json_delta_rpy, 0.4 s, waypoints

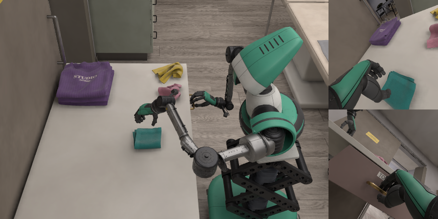R 333 -428 697, 93 2 -37, 37 1 93, 13, tips 15 30 124, 21 57 126, 4 59 125, -12 61 122, -28 63 109. L 579 -30 925, 3 -3 -100, -83 56 -4, 44, tips 15 -18 124, 21 -76 125, 4 -76 125, -12 -77 122, -28 -78 109. Base. Camera 498 1239 2139, 0 -74 -67, -100 -1 1

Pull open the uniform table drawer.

{"right": {"grip": 0.00, "thumb": {"thumb_x": 0.1, "thumb_y": 7.4, "thumb_z": 0.0}, "index": {"index_x": 0.0, "index_y": -6.1, "index_z": -1.1}, "middle": {"middle_x": 0.0, "middle_y": -8.1, "middle_z": 0.1}, "ring": {"ring_x": 0.0, "ring_y": -8.1, "ring_z": 0.1}, "little": {"little_x": -0.1, "little_y": -9.5, "little_z": 0.0}}, "left": {"grip": 0.46, "thumb": {"thumb_x": 0.2, "thumb_y": 0.1, "thumb_z": 0.0}, "middle": {"middle_x": 0.0, "middle_y": 0.5, "middle_z": 0.0}, "ring": {"ring_x": 0.0, "ring_y": 0.4, "ring_z": 0.0}, "little": {"little_x": 0.0, "little_y": 0.3, "little_z": 0.0}}, "base": {"forward": 0.0, "left": -0.1, "turn_left": 0.0}}
